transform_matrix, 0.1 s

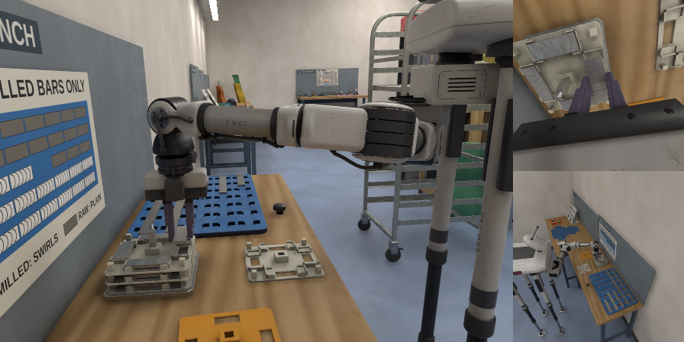R 727 293 93, 0 0 -100, -97 -26 0, 24. Base. Camera 462 926 377, 17 -95 -24, -99 -17 -3
matrix: 0.256 -0.967 -0.001 0.727 -0.967 -0.256 0.001 0.293 -0.002 0.001 -1.000 0.093; gripper: 0.024
base: 0.000 0.000 0.000

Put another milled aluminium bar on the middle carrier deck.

matrix: 0.256 -0.967 -0.001 0.728 -0.967 -0.256 0.001 0.293 -0.001 0.000 -1.000 0.090; gripper: 0.016
